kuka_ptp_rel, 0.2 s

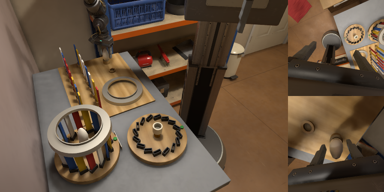R joints -7 82 -127 92 45 -9 -75, -119 -613 67, 1 0 -100, -30 -95 -1, 60. L joints 148 -6 -131 99 -32 50 -160, 457 -1 546, 0 0 -100, 0 -100 0, 110. Torso joints 933. Base. Camera 954 -221 759, -72 -10 -68, -14 99 0

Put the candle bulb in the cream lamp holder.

R: PTP_REL {A1 -1.34, A2 -0.82, A3 1.87, A4 -1.18, A5 -0.62, A6 0.06, A7 0.50}
